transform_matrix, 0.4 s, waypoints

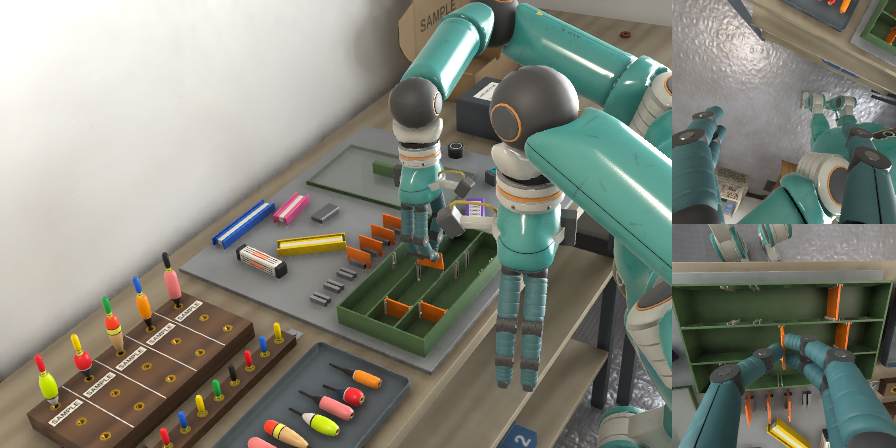R 440 -30 859, -8 12 -99, 31 95 9, 0, tips 0 -8 144, 12 7 146, -12 6 146. L 267 337 1058, 0 0 -100, 0 -100 0, 126, tips 0 75 145, 12 -74 147, -12 -74 147. Base. Camera 220 986 1626, 28 -78 -56, -96 -28 -9
right matrix: -0.946 0.314 -0.078 0.440 0.304 0.946 0.117 -0.030 0.111 0.087 -0.990 0.859; gripper: 0.000; thumb: 0.000 -0.008 0.144; index: 0.012 0.007 0.146; middle: -0.012 0.006 0.146
left matrix: 1.000 0.000 0.000 0.267 0.000 -1.000 -0.001 0.337 0.000 0.001 -1.000 1.058; gripper: 0.126; thumb: 0.000 0.075 0.145; index: 0.012 -0.074 0.147; middle: -0.012 -0.074 0.147
base: 0.000 0.000 0.000

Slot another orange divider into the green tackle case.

right matrix: -0.946 0.314 -0.078 0.441 0.304 0.946 0.117 -0.031 0.110 0.087 -0.990 0.853; thumb: 0.000 0.006 0.137; index: 0.012 -0.004 0.141; middle: -0.012 -0.004 0.141
